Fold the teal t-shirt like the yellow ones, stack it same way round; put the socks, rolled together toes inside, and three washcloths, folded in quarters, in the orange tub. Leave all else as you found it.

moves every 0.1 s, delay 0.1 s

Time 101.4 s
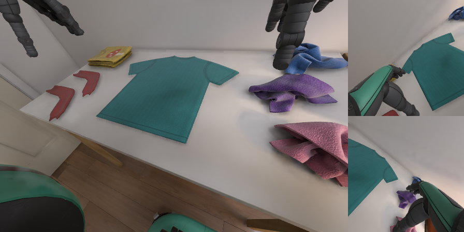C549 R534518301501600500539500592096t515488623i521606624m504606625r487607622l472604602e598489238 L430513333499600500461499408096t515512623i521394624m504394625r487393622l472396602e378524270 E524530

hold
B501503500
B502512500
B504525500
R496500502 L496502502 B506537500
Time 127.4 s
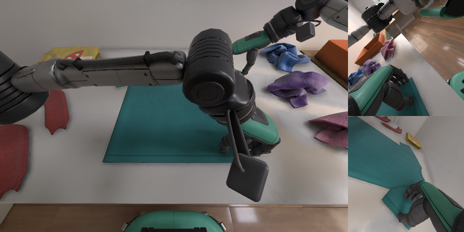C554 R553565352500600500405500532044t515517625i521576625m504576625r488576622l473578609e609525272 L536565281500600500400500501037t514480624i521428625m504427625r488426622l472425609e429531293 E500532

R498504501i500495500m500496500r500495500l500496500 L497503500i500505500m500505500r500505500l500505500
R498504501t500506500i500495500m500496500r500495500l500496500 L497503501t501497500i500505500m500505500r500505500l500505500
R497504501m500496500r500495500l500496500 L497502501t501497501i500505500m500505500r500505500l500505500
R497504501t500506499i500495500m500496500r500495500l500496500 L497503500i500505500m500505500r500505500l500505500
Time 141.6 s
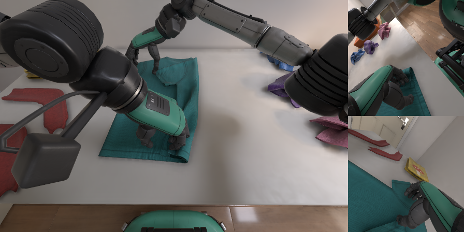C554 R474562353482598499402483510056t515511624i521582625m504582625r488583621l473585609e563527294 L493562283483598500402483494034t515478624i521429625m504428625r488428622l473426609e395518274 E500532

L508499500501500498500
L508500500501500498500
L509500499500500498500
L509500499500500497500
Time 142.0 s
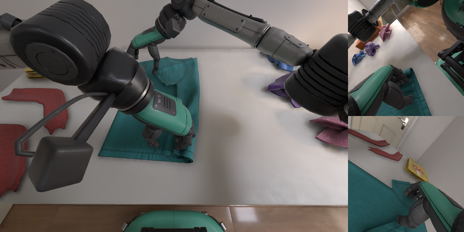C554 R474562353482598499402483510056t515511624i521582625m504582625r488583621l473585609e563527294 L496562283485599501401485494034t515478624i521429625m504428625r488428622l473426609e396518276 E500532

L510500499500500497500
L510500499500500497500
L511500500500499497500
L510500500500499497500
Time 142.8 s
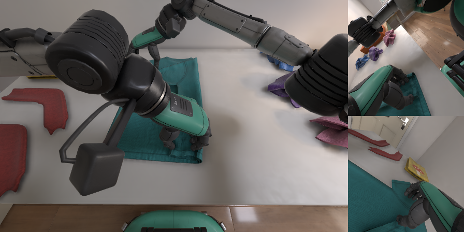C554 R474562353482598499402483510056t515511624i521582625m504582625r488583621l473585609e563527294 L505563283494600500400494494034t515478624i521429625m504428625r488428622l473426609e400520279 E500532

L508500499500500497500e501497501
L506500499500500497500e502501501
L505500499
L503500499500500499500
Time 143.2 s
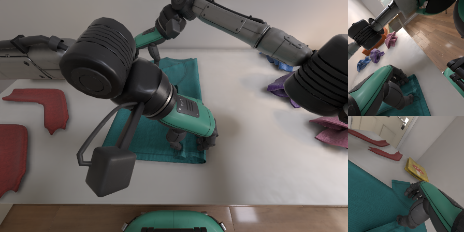C554 R474562353482598499402483510056t515511624i521582625m504582625r488583621l473585609e563527294 L509563283498600500400498494034t515478624i521429625m504428625r488428622l473426609e401520280 E500532

hold
hold
hold
R501491499501500497500t500507500i500494500m500495500r500494500l500494500 L499491500t500498500i500501500r500504500l500504500
R502482498501499493500t500513500i500489500m500489500r500489500l500489500 L498482501t500493499i500503500m500501500r500505500l500505500
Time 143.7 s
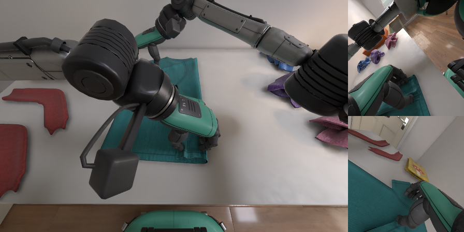C554 R474562353482598499402483510056t515511624i521582625m504582625r488583621l473585609e563527294 L510563283500600500400500494034t515478624i521429625m504428625r488428622l473426609e402520280 E500532

R502477497501499491500t500513500i500488500m500488500r500488500l500488500 L496478501t501489498i500505499m500502500l500505500
R503478497500499491500t500503500i500496500m500496500r500495500l500495500 L494479501t500501500i501500500m500501500r500498500l500498500
R505484497500499492500t500508498i500496499m500498499r500495500l500495500 L493484503i500498500
R504492498t500501500i500497500m500497500l500497500 L495492502
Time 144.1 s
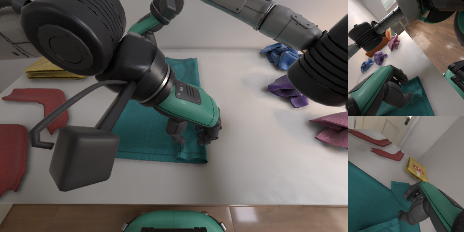C554 R475555352492600500401492509033t515523624i521571625m504572625r488572621l473573609e560520294 L508556283500600500400500494024t516470623i521432625m504430625r488433622l473431609e401517279 E500532

Rt500503500i500496500
Rm500496501
Rt501511498i500495499m500498499
R505499499t500499500i500501500m500499500 L494499500
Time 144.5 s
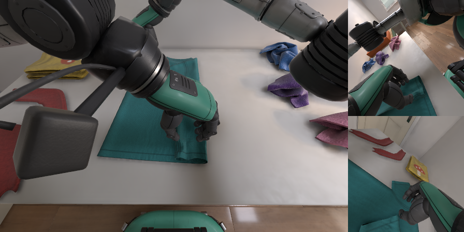C554 R476552352498600500400498508028t515525624i521568625m504569625r488568621l472570609e559518294 L507553284500600500400500494032t515476624i521429625m504430625r488429622l473427609e400517278 E500532

R512499499t500499500i500501500 L485498500500499500500
R517498499i500502501 L478498501
R519498499 L475497502500499500500
R520498498500500499500 L474497503500498500500
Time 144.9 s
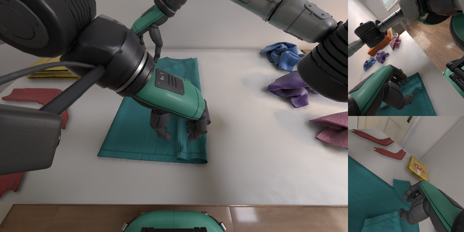C554 R480552352497600501400497508025t515527624i521567625m504568625r488568621l472570609e563519294 L503552284500600500400500493032t515476624i521429625m504430625r488429622l473427609e395518274 E500532

R520497497 L472497504
R520497497 L471497506500499500500
R520497496 L470497507500498500500
R519498495e517497496 L470497509e483501474
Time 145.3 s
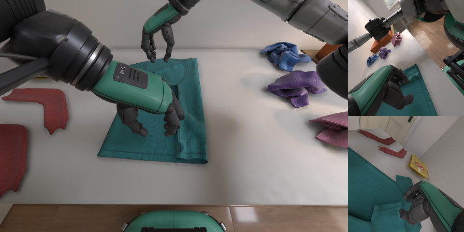C554 R489551351498600501400498508026t515527624i521567626m504568625r488568621l472570609e571519293 L489551286500600501400500491032t515476624i521429625m504430625r488429622l473427609e386521264 E500532

R518497494499500499500 L470497511500498501500
R516497493 L470497512500498501500
R514499492 L469498513500498500500
R511499492 L470498515500498500500
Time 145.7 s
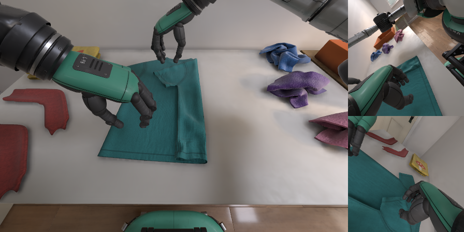C554 R497550348499600500400499508026t515527624i521567626m504568625r488568621l472570609e578519291 L476550290500600501401500488032t515476624i521429625m504430625r488429622l473427609e379522254 E500532

R509498491 L472498516500498501500
R506498489 L473499517500497501500
R502499487500500499500 L474499518500497500500
R498500481 L475499522500497500500
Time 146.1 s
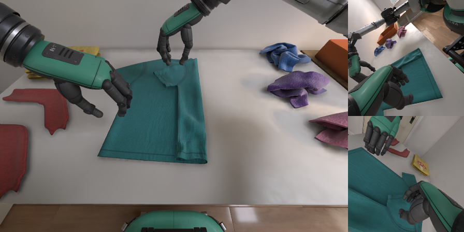C554 R501550345499600500400499508026t515527624i521567626m504568625r488568621l472570609e584519289 L465550296500600500401500485032t515476624i521429625m504430625r488429622l473427609e376524246 E500532

R495500474 L474500527500497501500
R493500467499499500500e514497493 L475500532500497501500
R490500460e513495493 L477500536500497500500
R487500458500499500500 L482500537500497500500e506498516
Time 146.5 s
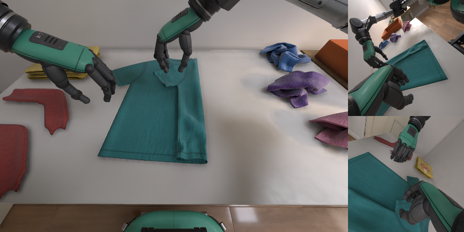C554 R499549334500600500400500507026t515527624i521567626m504568625r488568621l472570609e589519286 L452549308500600500402500480032t515476624i521429625m504430625r488429622l473427609e376524246 E500532

R487500459 L487500535500496501500e507496517
R486500463 L493499532501497501500
R485500467 L498500530501498500500
R484501470 L500501527501498500500
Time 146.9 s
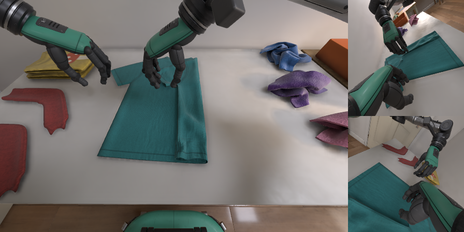C554 R494549318500600501400500507026t515527624i521567626m504568625r488568621l472570609e593517284 L447549322500600499403500476032t515476624i521429625m504430625r488429622l473427609e379523253 E500532

R482501472 L500502526
R481502473e490493504 L501501524
R480503475e489491504 L503502523500499500500
R479503476 L503502522500498500500
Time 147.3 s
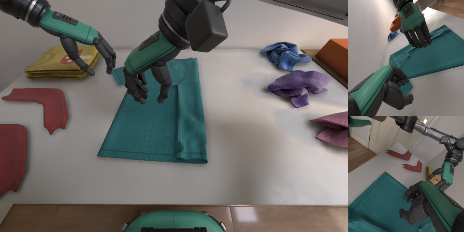C554 R486550304500600500400500506026t515527624i521567626m504568625r488568621l472570609e591515285 L446550335500600500404500474032t515476624i521429625m504430625r488429622l473427609e384523262 E500532

R479503477500500500500 L503503521
R479504479 L504503519501499500500
R479504481 L505503517501499500500
R480503483 L506502515
